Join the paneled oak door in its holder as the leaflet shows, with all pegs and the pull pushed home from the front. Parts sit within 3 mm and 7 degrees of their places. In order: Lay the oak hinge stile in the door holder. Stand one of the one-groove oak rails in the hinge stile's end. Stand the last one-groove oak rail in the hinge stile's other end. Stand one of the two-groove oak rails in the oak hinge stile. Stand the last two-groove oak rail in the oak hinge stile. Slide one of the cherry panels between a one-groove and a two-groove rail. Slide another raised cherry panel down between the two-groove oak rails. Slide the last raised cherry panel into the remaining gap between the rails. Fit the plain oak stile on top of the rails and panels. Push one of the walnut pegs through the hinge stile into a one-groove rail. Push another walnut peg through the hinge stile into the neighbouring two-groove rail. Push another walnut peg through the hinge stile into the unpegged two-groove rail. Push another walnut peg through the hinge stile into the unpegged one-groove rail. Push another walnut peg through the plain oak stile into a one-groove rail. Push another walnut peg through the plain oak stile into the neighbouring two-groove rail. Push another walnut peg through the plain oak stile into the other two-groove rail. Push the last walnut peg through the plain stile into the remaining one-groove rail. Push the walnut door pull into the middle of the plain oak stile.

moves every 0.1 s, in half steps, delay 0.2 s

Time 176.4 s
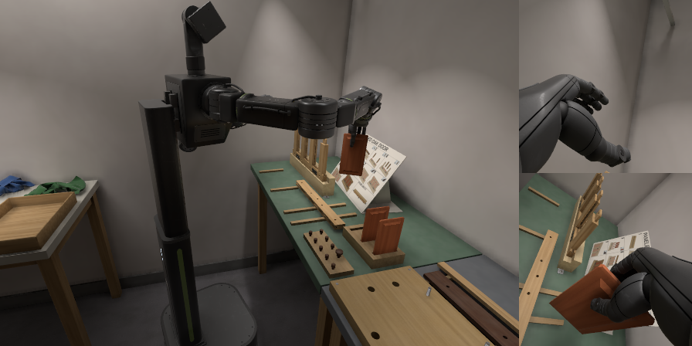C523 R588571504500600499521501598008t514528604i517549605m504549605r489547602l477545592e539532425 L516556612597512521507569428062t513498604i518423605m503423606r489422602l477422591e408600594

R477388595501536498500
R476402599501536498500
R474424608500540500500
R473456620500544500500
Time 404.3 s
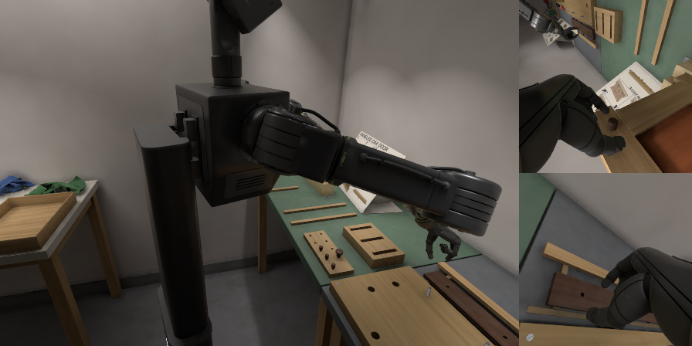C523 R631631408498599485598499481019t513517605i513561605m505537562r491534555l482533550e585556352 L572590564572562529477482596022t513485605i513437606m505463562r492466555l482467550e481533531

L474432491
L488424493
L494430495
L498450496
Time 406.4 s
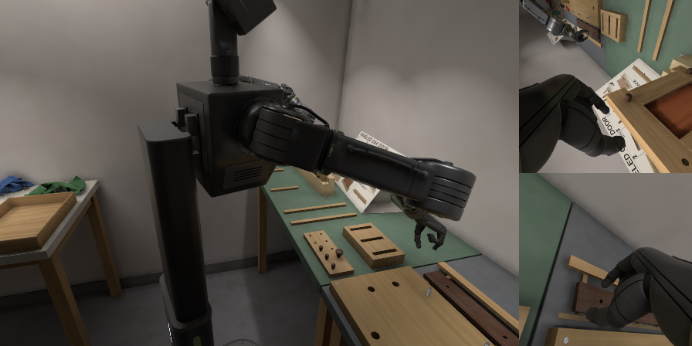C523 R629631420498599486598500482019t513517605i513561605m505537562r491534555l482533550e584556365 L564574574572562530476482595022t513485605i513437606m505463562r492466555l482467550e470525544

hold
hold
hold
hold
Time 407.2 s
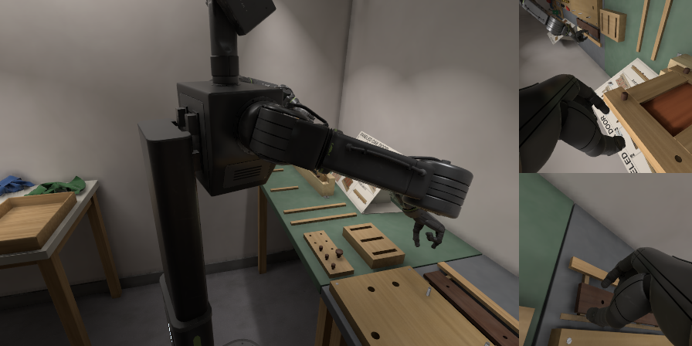C523 R628631421498599485598499482019t513517605i513561605m505537562r491534555l482533550e584556366 L564575576572562530476483595022t513485605i513437606m505463562r492466555l482467550e469525544

L494518478489498472500t500495500i500506500
L493526472486498462500t500495500i500506500
L490532470482496457500t500495500i500506500
L490536470480496453500t499495500i500506500
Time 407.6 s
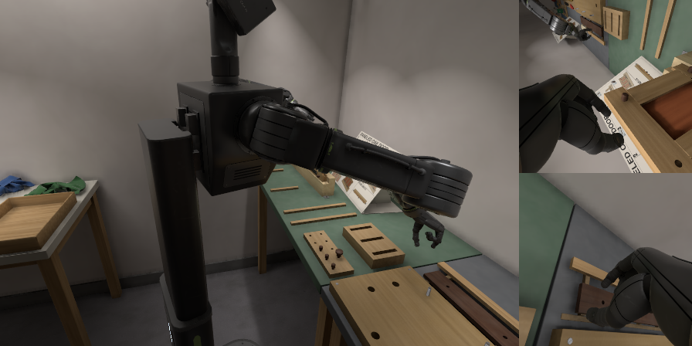C523 R628631421498599486598499482019t513517605i513561605m505537562r491534555l482533550e584556365 L564577574578557528474489596014t513480605i513443606m505463562r492466555l482467550e465530545

L491536468480496453500t499495500i500507500
L491536468481498451500t500495500i501506500
L491536468481498451500t500494500i501507500
L492536467481498451500t500494500i501507499
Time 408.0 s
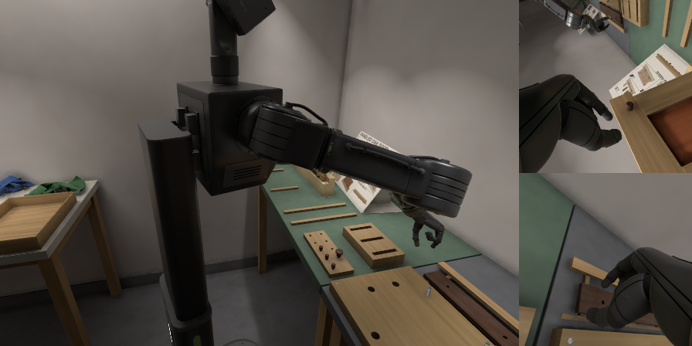C523 R628631422498599485598499482019t513517605i513561605m505537562r491534555l482533550e584556366 L563583570589538524471506596005t512474605i513451606m505463562r492466555l482467550e459540545

L494536468481496451500t500494500
L497536470482496454500t500494499i500503499
L507532478484496461500t500497499i500503499
L519524484488496469500t500493497i501507497m500500499r500500499l500500499
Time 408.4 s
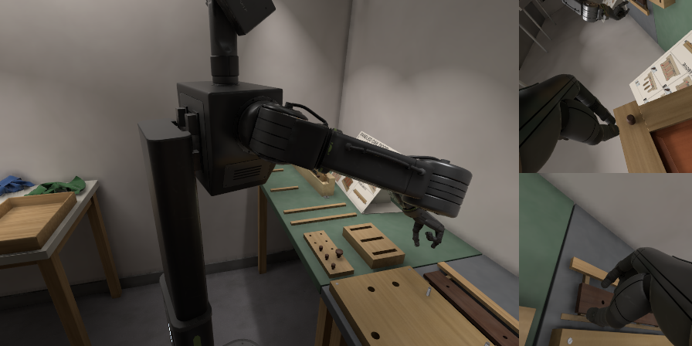C523 R628631421498599485598499482019t513517605i513561605m505537562r491534555l482533550e584556366 L562588565596515523474524594000t513468605i514457605m505463562r492466555l482467550e459550544

L530514493493498480500t501495498i501506498m500500497r500500498l500500498
L531504498r500500497
L523500500m500500497l500500498
Lm500500498r500500498l500500498
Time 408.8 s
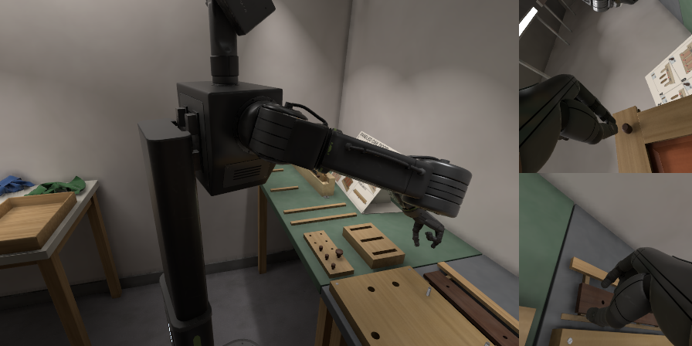C523 R628631421498599485598499482019t513517605i513561605m505537562r491534555l482533550e584556366 L566592563597501523478534591000t512467604i514458605m505463561r492466554l482467549e466557541

Lm500500498r500499498l500499498
Lt501496499
Li501504499
hold
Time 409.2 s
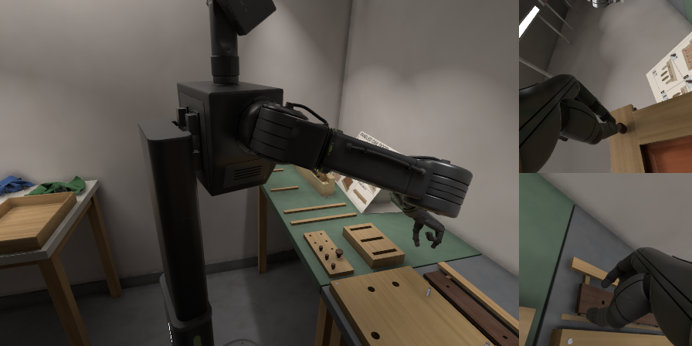C523 R628631421498599485598499482019t513517605i513561605m505537562r491534555l482533550e584556366 L568592563597500523478534591000t512467604i514458605m505463558r492466551l482467547e467558541

L501498498
L506498499
L510498500t500496498
L513498500
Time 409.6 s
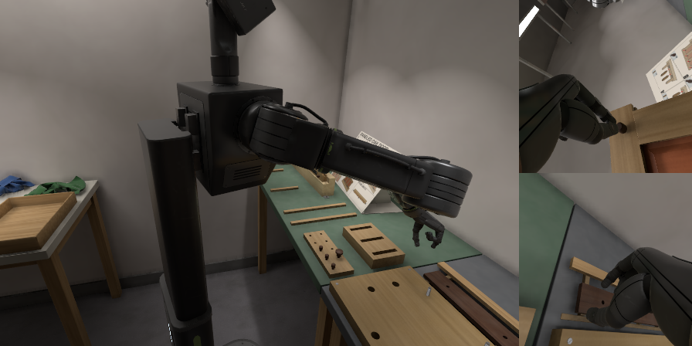C523 R628631421498599485598499482019t513517605i513561605m505537562r491534555l482533550e584556366 L568592563597500523478534591000t513467604i515458605m505463557r492465551l482466546e468558541

L513498500
L513498500
L510498500
hold
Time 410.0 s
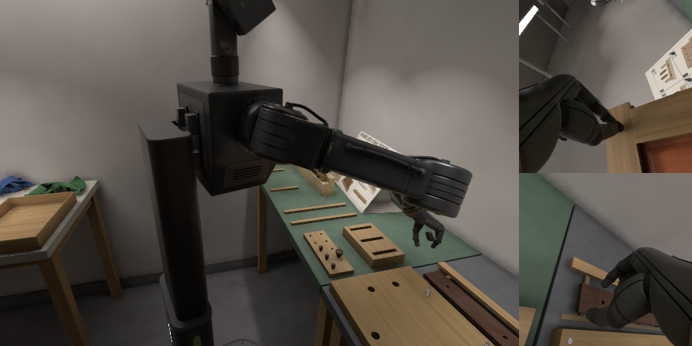C523 R628631421498599485598499482019t513517605i513561605m505537562r491534555l482533550e584556366 L571592564597500523478534591000t512467604i515458605m505463557r492465551l482466546e470559540

hold
hold
L495498496
L489498494t500497499i500503499
L476498489499500502500t501501499i500498500m500500501r500500501l500500501
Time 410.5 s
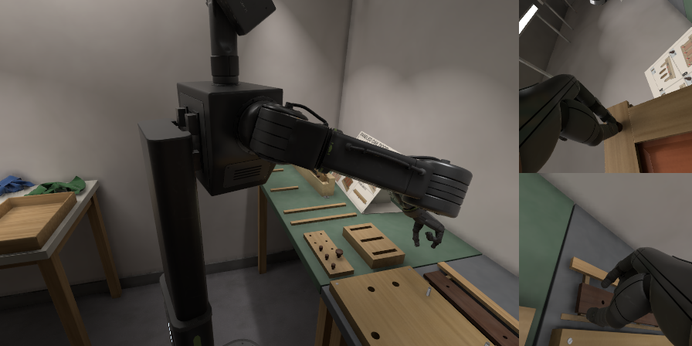C523 R628631421498599485598499482019t513517605i513561605m505537562r491534555l482533550e584556366 L572592564597500523478534591000t512467604i515458605m505463557r492465551l482466546e471559540

L465502477499500504500t500508500i498488501m500500503r500501502e463482510
L461510451496500515500t500512500i498481501m500500505r500501504
L466520422494498525500i498483500l500500501
L474528398489498534500l500500501
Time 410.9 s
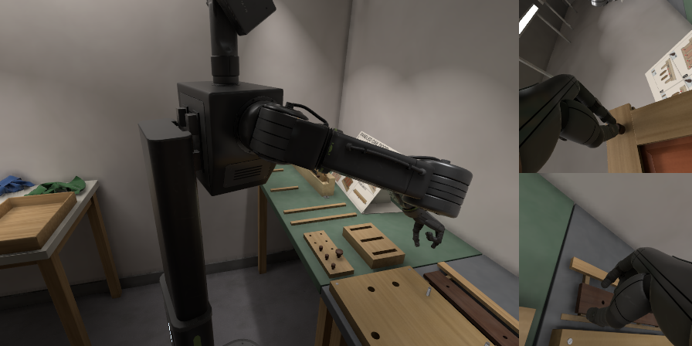C523 R628631421498599485598499482019t513517605i513561605m505537562r491534555l482533550e584556366 L568592562597501524477534591000t512471604i514455606m505463559r492466552l482466547e465557542

L481534381487500540500l500500501
L485538372487500545500l501501502
L487542366487500548500
L487544363486500549500l500500501
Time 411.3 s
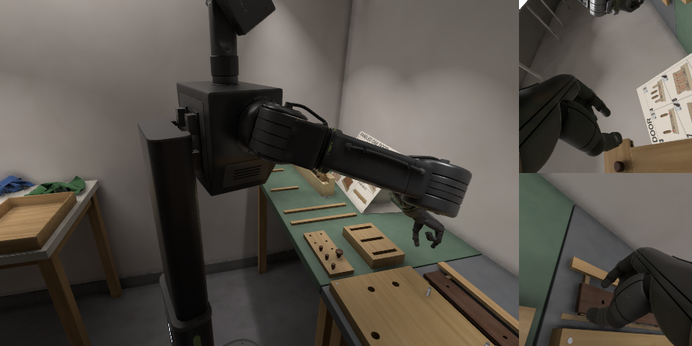C523 R628631421498599485598499482019t513517605i513561605m505537562r491534555l482533550e584556366 L564597546595521525469535589015t512480604i513441605m505463562r492466555l482466548e455552543

L485542362486500549500l500500501
L489542364487500548500
L489540367487500548500
L490542366487500548500
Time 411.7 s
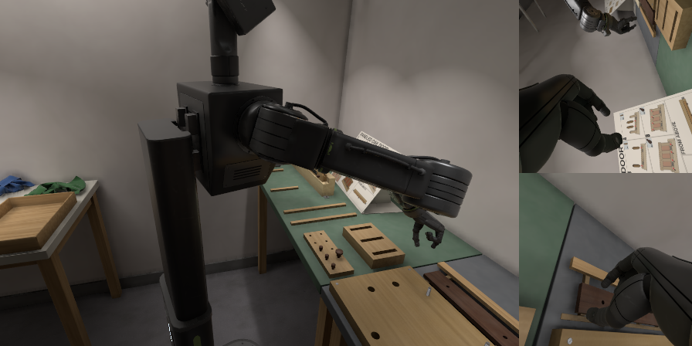C523 R628631421498599485598499482019t513517605i513561605m505537562r491534555l482533550e584556366 L562606525585548523459532585016t512480604i513441605m505463562r492466555l482467550e453553542

L489542364487500548500e509596464
L486542368485500546500e518602456
L487540373485498546500e531592455
L489540374485498546500
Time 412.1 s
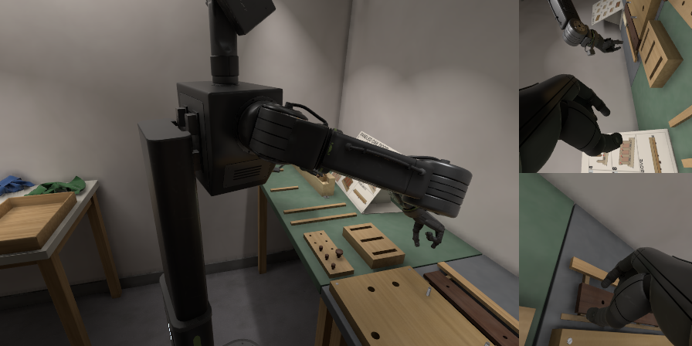C523 R628631421498599485598499482019t513517605i513561605m505537562r491534555l482533550e584556366 L561614503569570519451526583016t512480604i513441605m505463562r492466555l482467550e454567538

L489544370487498548500
L492544367487498548500
L490546366487498548500
L491544368487498548500
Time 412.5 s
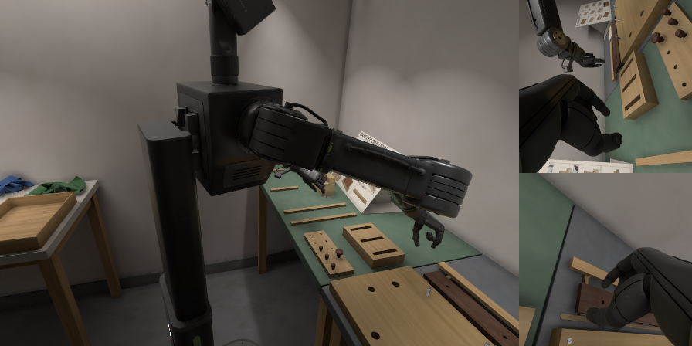C523 R628631421498599485598499482019t513517605i513561605m505537562r491534555l482533550e584556366 L559621482548587513444519581016t512480604i513441605m505463562r492466555l482467550e463580530

L490544373487498548500
L491544374487498548500
L492546377487498545500
L493548395490498537500
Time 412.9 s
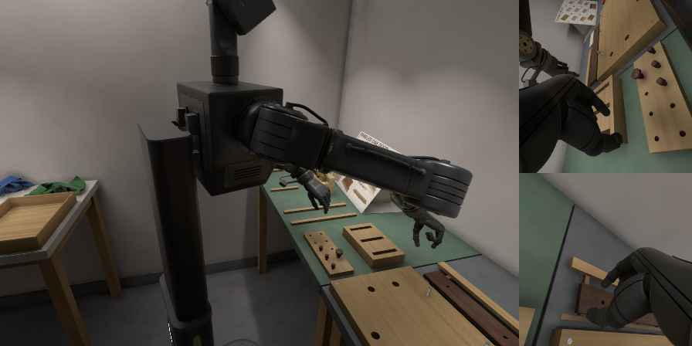C523 R628631421498599486598499482019t513517605i513561605m505537562r491534555l482533550e584556366 L557630460522597506439509579016t512480604i513441605m505463562r492466555l482467550e476590519

L493550422493500527500
L493546455495500516500
L496540479
L496526495
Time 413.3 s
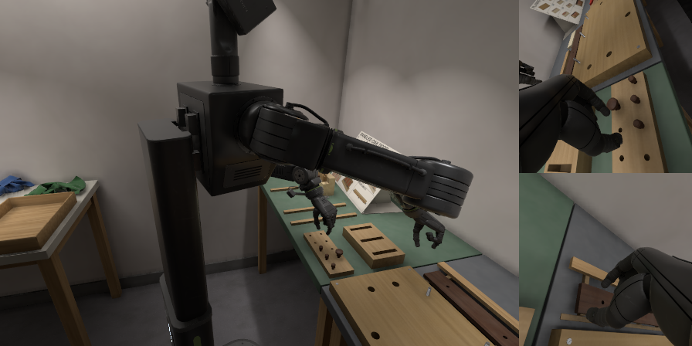C523 R629631421498599486598500482019t513517605i513561605m505537562r491534555l482533550e584556366 L555638444502600501438500578016t512480604i513441605m505463562r492466555l482467550e484595509

hold
hold
hold
hold
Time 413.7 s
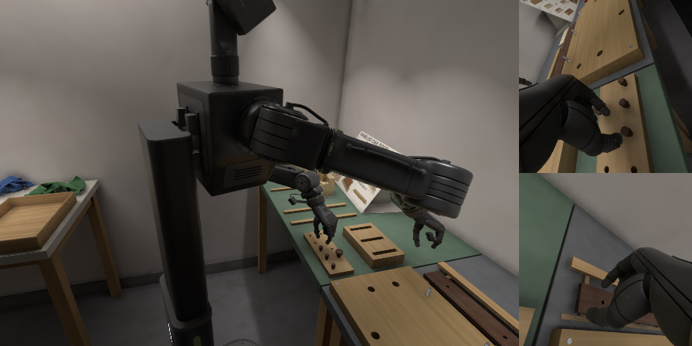C523 R628631421498599486598499482019t513517605i513561605m505537562r491534555l482533550e584556366 L555642442500600500438500578016t512480604i513441605m505463562r492466555l482467550e484596507

hold
hold
hold
L498498503
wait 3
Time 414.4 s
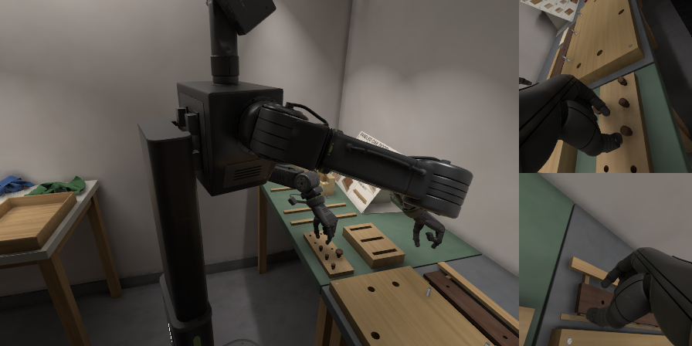C523 R628631421498599486598499482019t513517605i513561605m505537562r491534555l482533550e584556366 L555642443500600500438500578016t512480604i513441605m505463562r492466555l482467550e484595508

L497506500
L497516500
L496528499
L496538499501500498500
L494538501
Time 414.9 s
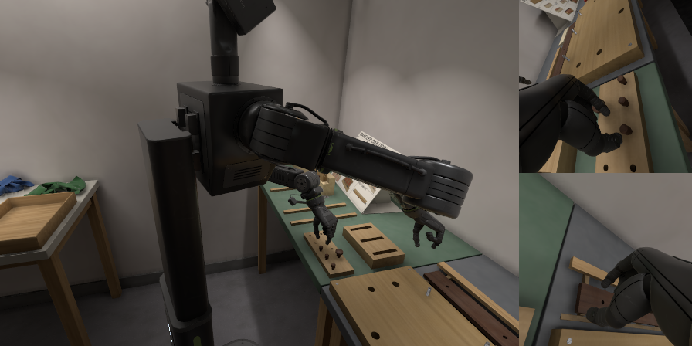C523 R628631421498599486598499482019t513517605i513561605m505537562r491534555l482533550e584556366 L555644443500600500437500578016t512480604i513441605m505463562r492466555l482467550e483596507

L497530500
L497518500
hold
hold
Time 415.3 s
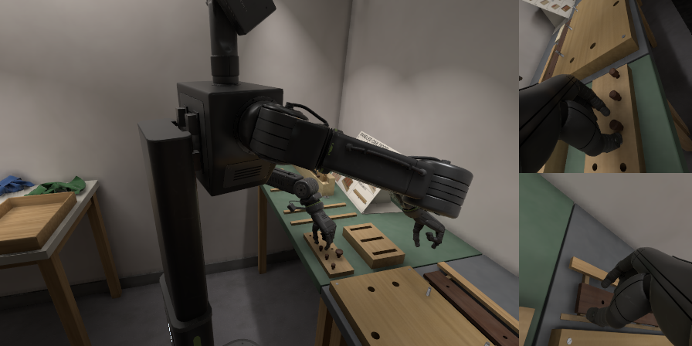C523 R628631421498599486598499482019t513517605i513561605m505537562r491534555l482533550e584556366 L555650443500600500438500578016t512480604i513441605m505463562r492466555l482467550e483597506

Lt500499500i500502500
Lt500496500i500504500
hold
Li500504500
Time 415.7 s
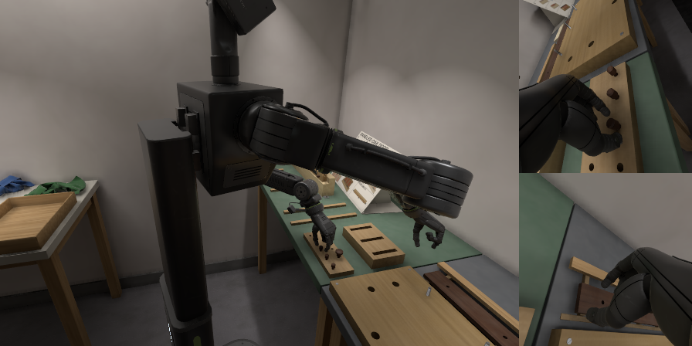C523 R628631421498599486598499482019t513517605i513561605m505537562r491534555l482533550e584556366 L555650443500600500437500578014t512479604i513442605m505463562r492466555l482467550e482597506

Lt500497500i500504500
Li500504500
Lt500497500i500504500
Li500504500
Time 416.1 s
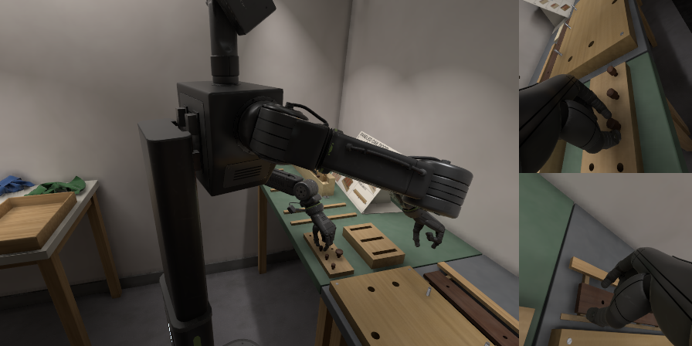C523 R628631421498599486598499482019t513517605i513561605m505537562r491534555l482533550e584556366 L555650443500600500437500578008t512475604i513447605m505463562r492466555l482467550e482597506

Lt500497500i500504500
Li501505500
Lt500501500i500501499
Lt501496499i501505498m500500499l500500499
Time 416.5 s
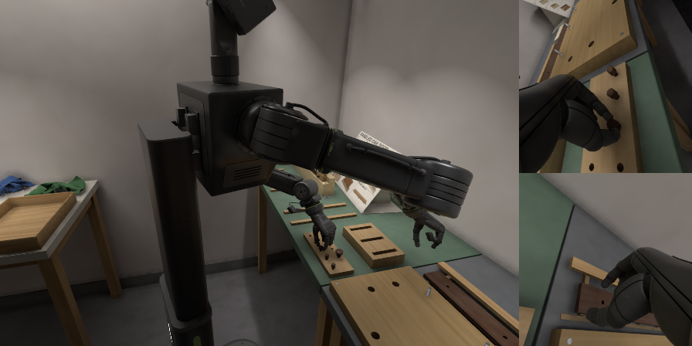C523 R628631421498599486598499482019t513517605i513561605m505537562r491534555l482533550e584556366 L555650443500600500437500578004t512473604i513450606m505463562r492466555l482467550e482597506

Lt501491497i501509496m500500497r500500498l500500498
Lt502488496i502511496
Lt501489497m500500497r500500497l501500498
Lm500500497l501500498
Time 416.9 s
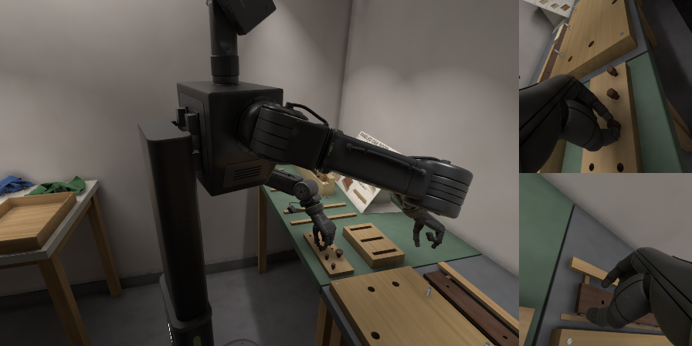C523 R628631421498599486598499482019t513517605i513561605m505537562r491534555l482533550e584556366 L555650443500600500437500578003t513473604i513452605m505463560r492466553l482467548e482597506

Lr500500498
Lm500500497r500500498l500500498
Lr500500498l500500498
hold
Lm500500498r500500498l500500498
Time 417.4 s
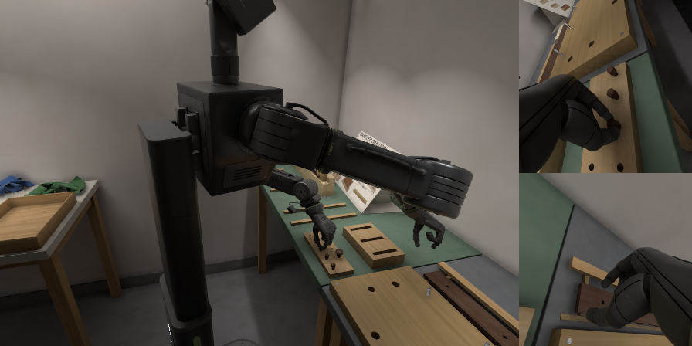C523 R628631421498599486598499482019t513517605i513561605m505537562r491534555l482533550e584556366 L555650443500600500437500578003t513473604i514452605m505463556r492466550l482467545e482597506

L497498500
L497494500
L497486500m500500498r499499499l500499499
L497478500
L497472500
L497468500
